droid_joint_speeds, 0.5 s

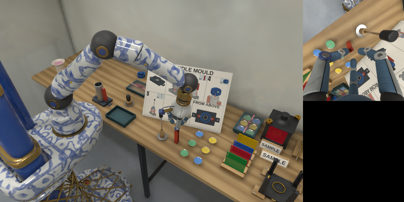R joints 59 40 3 86 4 63 -88, 349 -398 126, 0 18 -98, 88 48 9, 27, tips 0 -22 146, 19 10 146, -19 11 147. Torso joints 518. Base. Camera -268 -789 885, 58 50 -65, 62 -79 -5

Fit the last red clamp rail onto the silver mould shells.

[0.00, 0.09, -0.01, 0.09, 0.01, -0.20, 0.02, 0.81, 0.000, 0.000, 0.000, 0.000, 0.000, 0.000, 0.000, 0.000, 0.000, 0.000, 0.000, 0.000, 0.000]
